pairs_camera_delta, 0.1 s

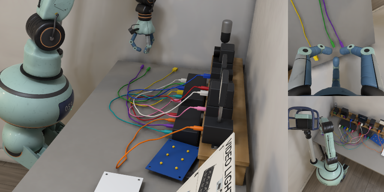R -1 -203 1645, -3 90 44, -35 -43 83, 22, tips 0 -19 133, 16 10 133, -17 10 133. Base. Camera 652, 3 -89 -45

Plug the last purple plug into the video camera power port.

position x=-2 y=-2 z=+7 rotation rx=+0.5 ry=+0.0 rz=+0.2 grip=-1 thumb thumb_x=+0 thumb_y=-1 thumb_z=+0 index index_x=+0 index_y=+0 index_z=+0 middle middle_x=+0 middle_y=+0 middle_z=+0
